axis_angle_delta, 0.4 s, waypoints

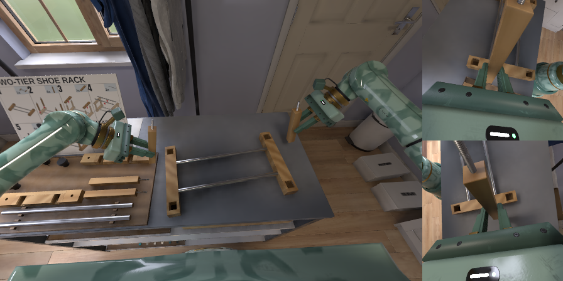R 488 -316 156, -7 57 -82, 99 12 0, 21. L 428 175 140, 10 -70 -71, -99 -14 0, 21. Base. Camera 123 -4 595, 59 -3 -81, -5 -100 0

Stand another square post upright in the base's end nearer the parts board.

right position: 2.5 2.1 -1.1; rotation: 0.99 0.15 0.00 7.6; gripper: 0.0
left position: 2.8 -1.5 -1.2; rotation: -1.00 -0.07 -0.07 7.5; gripper: 0.0
base: 0.0 0.0 0.0
